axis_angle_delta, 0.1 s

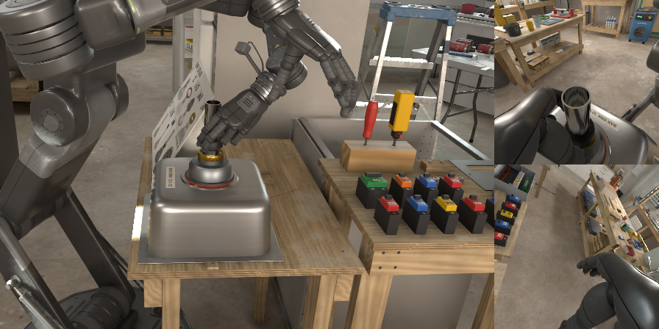R 554 -241 403, -1 0 -100, 100 0 -1, 96, tips 15 -12 123, 21 106 124, 4 106 125, -13 107 122, -28 104 102. L 318 -29 221, -52 10 -85, 17 99 1, 59, tips 15 -10 125, 23 -83 125, 7 -84 125, -10 -40 63, -22 -40 56. Base. Camera 675 -995 623, -25 88 -41, 95 30 7

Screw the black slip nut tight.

right position: 0.0 0.0 0.0; rotation: -0.92 -0.39 0.06 0.1
left position: -0.1 0.2 0.0; rotation: 0.00 0.00 1.00 25.0; thumb: 0.0 0.0 0.0; index: 0.0 0.0 0.0; middle: 0.0 0.1 0.0; ring: 0.0 0.0 0.3; little: 0.0 0.0 0.2
base: 0.0 0.0 0.0
